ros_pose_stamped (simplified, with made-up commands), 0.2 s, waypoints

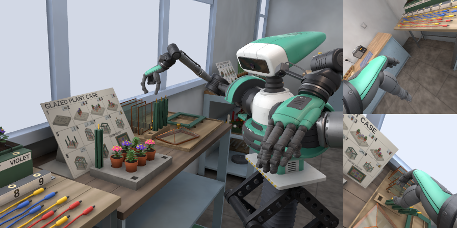R 447 -446 254, 0 -1 -100, 84 -54 0, 37, tips 15 21 125, 24 72 125, 6 73 126, -10 40 66, -21 39 59. L 300 484 302, 0 1 -100, -91 -42 0, 96, tips 15 12 123, 21 -106 124, 4 -106 125, -13 -107 122, -28 -104 102. Base. Camera 648 1028 550, -20 -94 -26, -98 19 5
right_pose: {position: {x: 0.4473, y: -0.4458, z: 0.2539}, orientation: {x: 0.879, y: 0.477, z: -0.003, w: 0.003}}
right_gripper: {position: 0.0365}
right_thumb: {thumb_x: 0.0152, thumb_y: 0.0208, thumb_z: 0.1246}
right_index: {index_x: 0.0237, index_y: 0.0718, index_z: 0.1255}
right_middle: {middle_x: 0.0065, middle_y: 0.0727, middle_z: 0.1256}
right_ring: {ring_x: -0.0098, ring_y: 0.0402, ring_z: 0.0657}
right_little: {little_x: -0.0214, little_y: 0.0392, little_z: 0.0594}
left_pose: {position: {x: 0.2999, y: 0.4842, z: 0.3024}, orientation: {x: -0.842, y: 0.539, z: 0.001, w: 0.003}}
left_gripper: {position: 0.0960}
left_thumb: {thumb_x: 0.0151, thumb_y: 0.0120, thumb_z: 0.1231}
left_index: {index_x: 0.0211, index_y: -0.1057, index_z: 0.1242}
left_middle: {middle_x: 0.0040, middle_y: -0.1062, middle_z: 0.1253}
left_ring: {ring_x: -0.0125, ring_y: -0.1069, ring_z: 0.1215}
left_little: {little_x: -0.0281, little_y: -0.1044, little_z: 0.1022}
base: {forward: 0.0000, left: 0.0000, turn_left: 0.000}

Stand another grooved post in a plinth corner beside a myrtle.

right_pose: {position: {x: 0.4241, y: -0.4821, z: 0.2706}, orientation: {x: 0.891, y: 0.454, z: -0.003, w: 0.002}}
right_gripper: {position: 0.0363}
right_thumb: {thumb_x: 0.0153, thumb_y: 0.0205, thumb_z: 0.1247}
right_index: {index_x: 0.0237, index_y: 0.0712, index_z: 0.1256}
right_little: {little_x: -0.0210, little_y: 0.0389, little_z: 0.0588}
left_pose: {position: {x: 0.2998, y: 0.4844, z: 0.3016}, orientation: {x: -0.842, y: 0.539, z: 0.002, w: 0.003}}
base: {forward: 0.0001, left: 0.0000, turn_left: 0.000}
